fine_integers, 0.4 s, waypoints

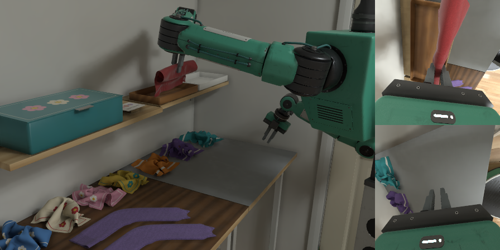R 547 -231 91, 39 14 -91, -86 -31 -41, 16. L 723 178 429, 16 6 -98, -93 -33 -17, 15. Base. Camera -526 1200 689, 72 -63 -30, -65 -76 3
54659,-23122,9060,-22697,15933,-3511,1560,72306,17795,42879,-24495,17231,-1525,1498,0,0,0

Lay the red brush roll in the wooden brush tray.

54655,-23151,9050,-22691,15930,-3505,1559,72842,17885,40815,-24493,17230,-1528,980,4,-6,0
